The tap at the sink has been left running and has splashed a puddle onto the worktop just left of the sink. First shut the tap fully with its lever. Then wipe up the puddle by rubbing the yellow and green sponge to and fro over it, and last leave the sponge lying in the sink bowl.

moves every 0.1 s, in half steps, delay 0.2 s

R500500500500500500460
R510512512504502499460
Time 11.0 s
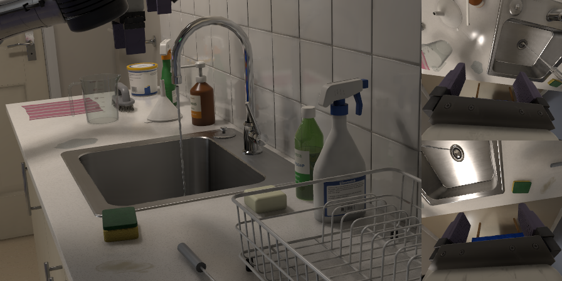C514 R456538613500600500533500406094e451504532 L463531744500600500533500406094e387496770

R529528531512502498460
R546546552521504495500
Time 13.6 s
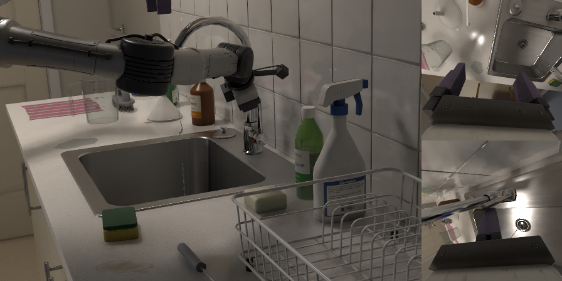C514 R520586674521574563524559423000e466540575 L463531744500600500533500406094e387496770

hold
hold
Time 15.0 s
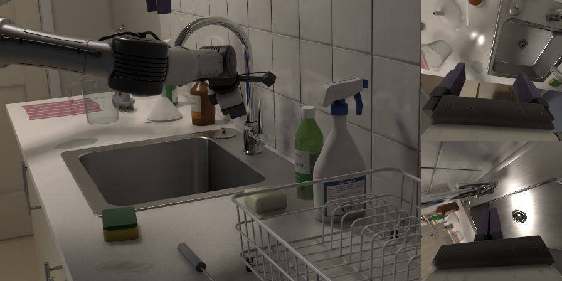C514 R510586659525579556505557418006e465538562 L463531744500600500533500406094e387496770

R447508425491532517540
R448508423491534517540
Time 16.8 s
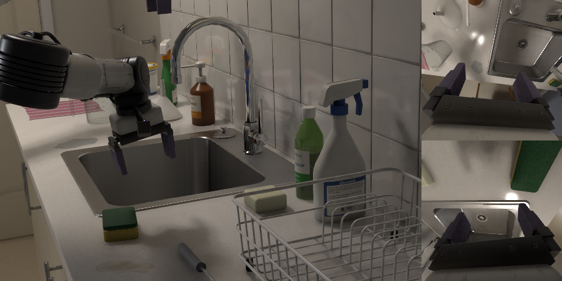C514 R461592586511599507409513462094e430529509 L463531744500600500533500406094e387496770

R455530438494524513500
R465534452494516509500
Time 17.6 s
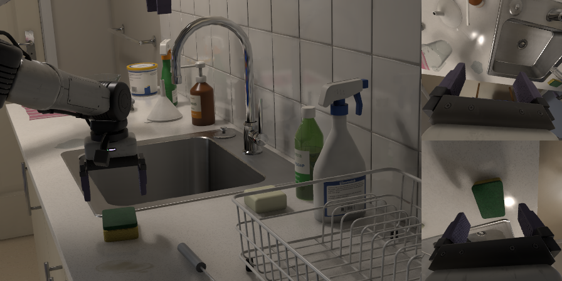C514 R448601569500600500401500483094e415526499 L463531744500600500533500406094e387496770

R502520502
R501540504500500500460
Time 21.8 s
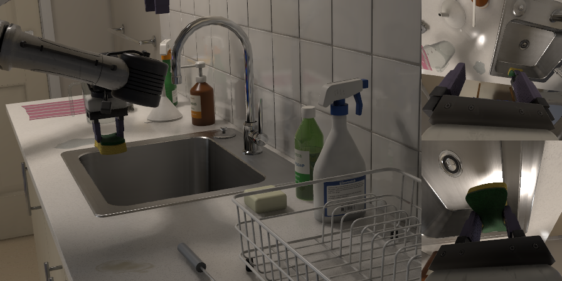C514 R429603684500600500406500467045e460552606 L461531751500600500533500406094e385496775

B500562500
B500559500
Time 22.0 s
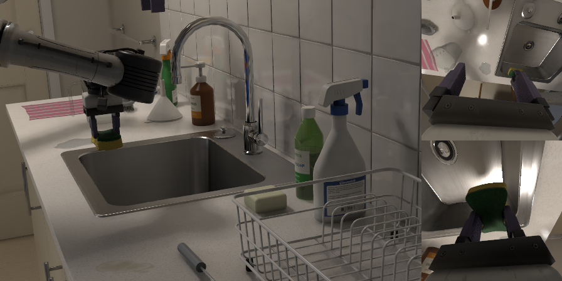C514 R425603695500600500406500467045e457552616 L457531762500600500533500406094e381496786

B500553500
B500543500
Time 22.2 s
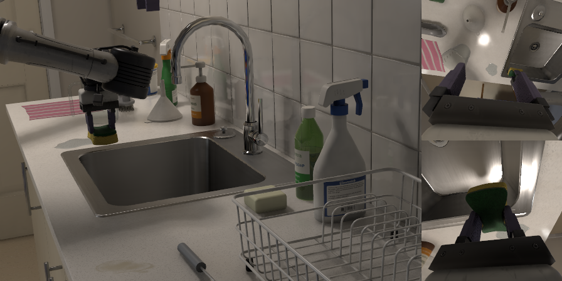C514 R421603708500600500406500467045e452552629 L452531775500600500533500406094e377496798

B500530500
B500515500
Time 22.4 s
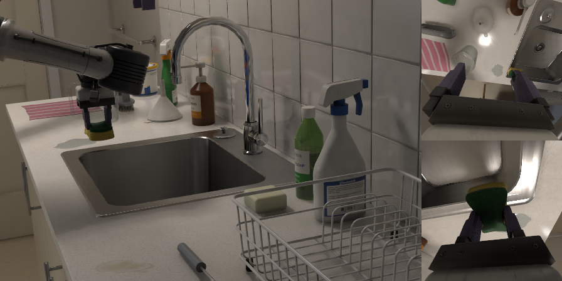C514 R417603718500600500406500467045e448552640 L449531785500600500533500406094e373496809

hold
hold
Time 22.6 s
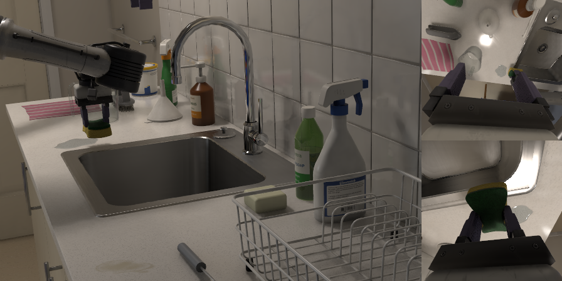C514 R415603724500600500406500467045e446552647 L447531791500600500533500406094e371496816

hold
hold
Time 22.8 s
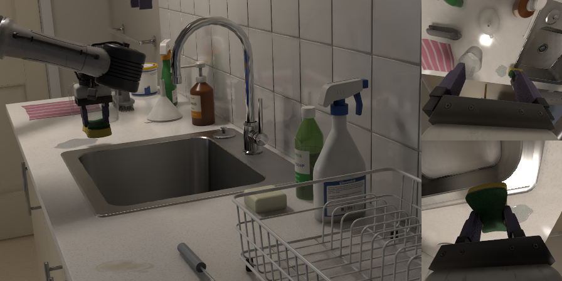C514 R415603723500600500406500467045e446552648 L447531790500600500533500406094e370496817

hold
hold
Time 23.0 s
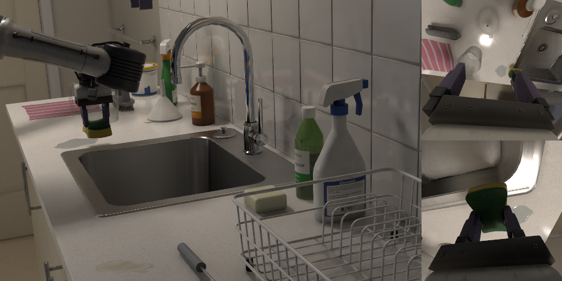C514 R415603723500600500406500467045e446552647 L447531790500600500533500406094e371496817

R490502527
R481506556
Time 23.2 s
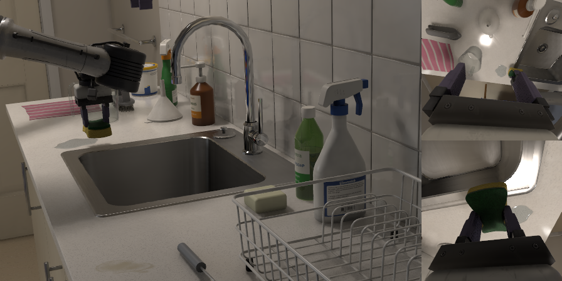C514 R415603723500600500406500467045e446552647 L447531790500600500533500406094e371496817

R470512582
R469520588
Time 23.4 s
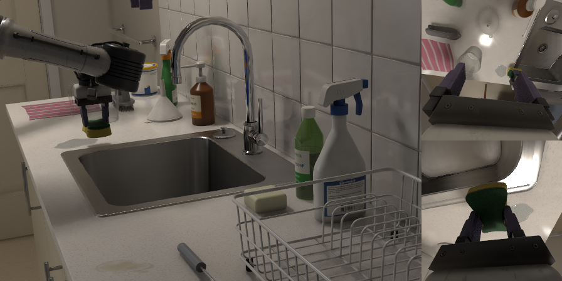C514 R414603727500600500406500467045e445553649 L447531790500600500533500406094e371496817

R471532576
R480544558
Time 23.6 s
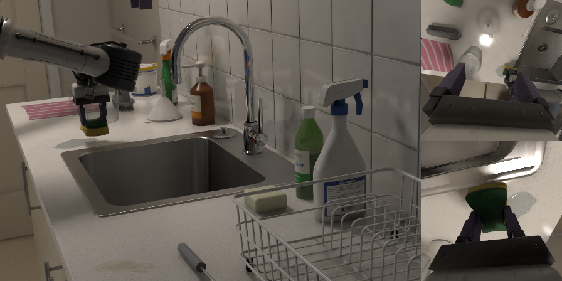C514 R411605736500600500406500467045e443554658 L447531790500600500533500406094e370496817

R489550533
R491548517
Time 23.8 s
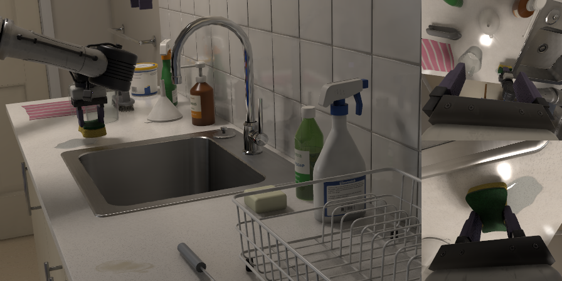C514 R408609743500600500406500467045e439555666 L447531790500600500533500406094e370496817

R484532501
R469516491
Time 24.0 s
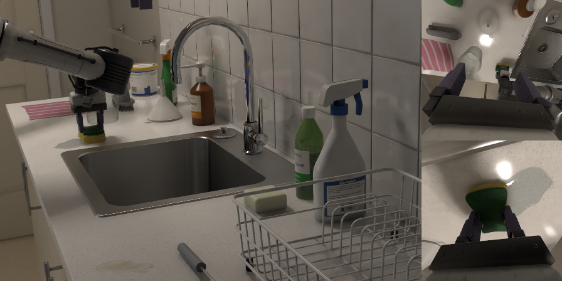C514 R407614746500600500406500467046e436558670 L447531790500600500533500406094e370496817

R444510481
R422510471
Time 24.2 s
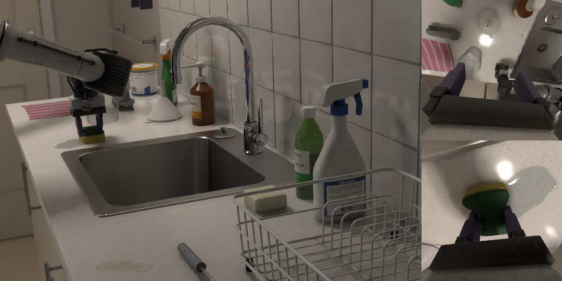C514 R406615746500600500405500467046e435559671 L447531790500600500533500406094e371496817

R410510465
R415508462
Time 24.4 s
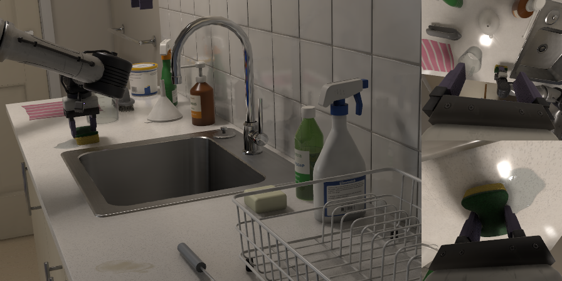C514 R400616745501600501405501467046e434560671 L447531790500600500533500406094e370496817

R432508467
R456508473
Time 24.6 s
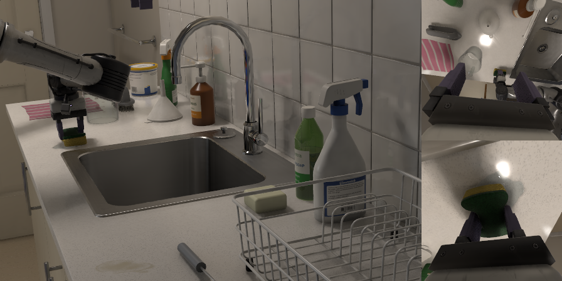C514 R391616741501600501405501467046e433562671 L447531790500600500533500406094e370496817

R488508486
R519508495
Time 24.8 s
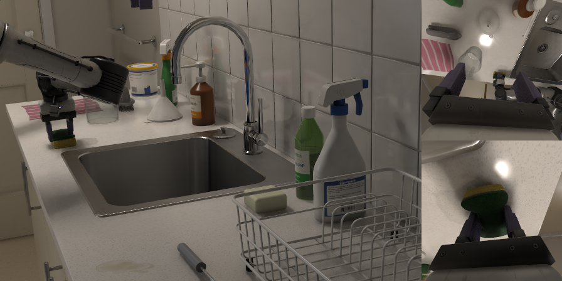C514 R386616739501600501406501467046e432564671 L447531790500600500533500406094e370496817

R550508506
R577508515
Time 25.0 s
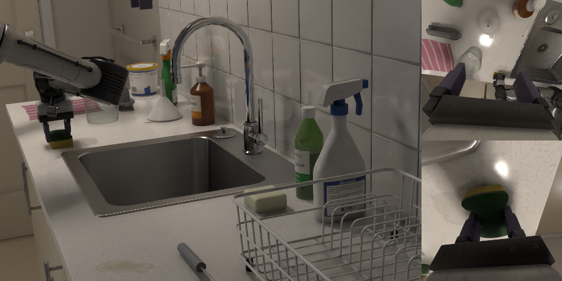C514 R385616738500600501406501467046e432564671 L447531790500600500533500406094e370496817

R592506519
R592506519
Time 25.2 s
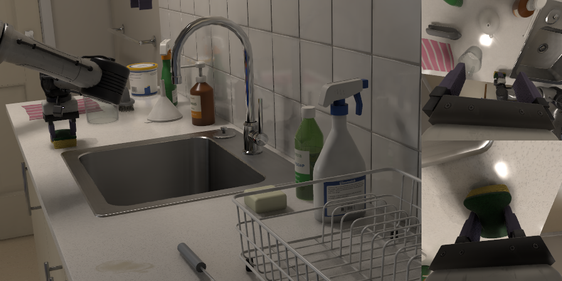C514 R390616739499600500406500467046e433563670 L447531790500600500533500406094e370496817

R573506512
R550506504
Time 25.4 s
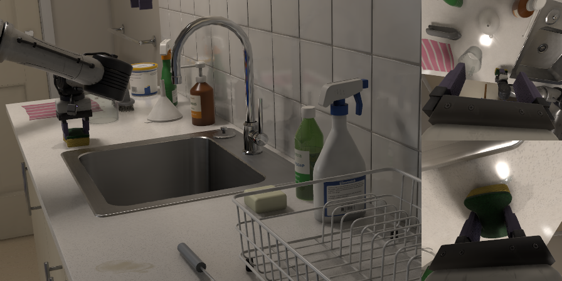C514 R399616741499600500406499467046e435561668 L447531790500600500533500406094e370496817

R517506495
R486506484
